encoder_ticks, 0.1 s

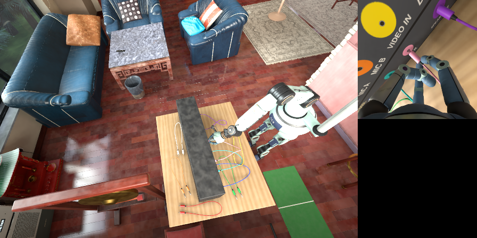R joints -7 45 91 -80 19 -100, 682 13 57, 58 -24 -78, -81 -9 -58, 22, tips 0 28 102, 9 12 149, -9 11 149. Torso joints 304. Base. Camera 942 455 1254, -6 -51 -86, -96 27 -9
1964,2561,3081,1139,2264,908,22,0,28,102,9,12,149,-9,11,149,304,0,0,2048

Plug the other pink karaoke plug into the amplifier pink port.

1967,2576,3051,1165,2263,876,13,0,28,102,2,-11,142,0,-9,143,305,0,0,2048
